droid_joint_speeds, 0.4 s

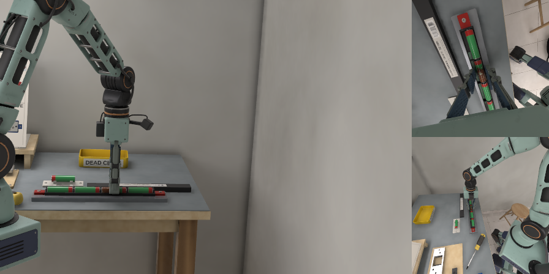R joints 16 17 18 116 -7 48 52, 447 -3 42, 0 0 -100, -73 -69 0, 28. Torso joints 222. Base. Camera -875 -1145 566, 82 53 -22, 56 -83 6

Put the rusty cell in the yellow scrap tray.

[0.01, 0.02, 0.01, -0.03, 0.00, 0.03, 0.00, 1.00, 0.000, 0.000, 0.000, 0.000]
